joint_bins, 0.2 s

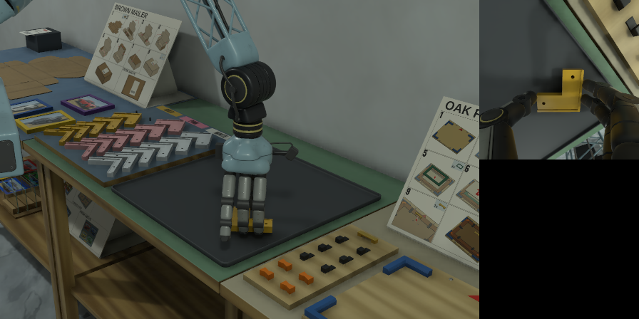R joints -26 52 -42 119 63 35 58, 606 -82 40, -2 -3 -100, -48 -87 3, 82, tips 0 -54 176, 30 50 178, 0 51 178, -30 114 165. Torso joints 562. Base. Camera 117 -1204 693, 36 85 -40, 92 -39 1

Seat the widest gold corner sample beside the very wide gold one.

123 122 128 130 122 127 123 111 128 128 128 128 128 128 128 128 128 128 128 128 128 128 128 128
